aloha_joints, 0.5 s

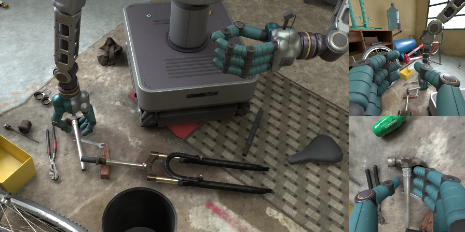R joints 55 116 -28 44 75 9 151, 253 -551 33, -1 -2 -100, -11 99 -2, 38, tips 0 -34 232, 37 32 234, 0 32 234, -37 32 234. L joints 65 107 57 85 -23 61 -25, 539 -56 687, -14 -99 0, -99 14 0, 42, tips 0 37 232, 37 -34 234, 0 -33 234, -37 -34 234. Torso joints 22. Camera 1372 -421 1402, -62 18 -76, 20 98 7
[1.141, 1.864, 0.989, 1.491, -0.409, 1.069, -0.437, 0.21, 0.000, 0.037, 0.232, 0.037, -0.034, 0.234, 0.000, -0.033, 0.234, -0.037, -0.034, 0.234, 0.966, 2.026, -0.496, 0.776, 1.310, 0.156, 2.636, 0.19, 0.000, -0.034, 0.232, 0.037, 0.032, 0.234, 0.000, 0.032, 0.234, -0.037, 0.032, 0.234, 0.022]

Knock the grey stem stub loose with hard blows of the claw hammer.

[1.139, 1.865, 0.989, 1.490, -0.408, 1.070, -0.437, 0.21, 0.000, 0.037, 0.232, 0.037, -0.033, 0.235, 0.000, -0.033, 0.235, -0.037, -0.034, 0.234, 0.966, 2.041, -0.516, 0.756, 1.307, 0.167, 2.661, 0.19, 0.000, -0.035, 0.232, 0.037, 0.032, 0.234, 0.000, 0.032, 0.234, -0.037, 0.032, 0.234, 0.022]
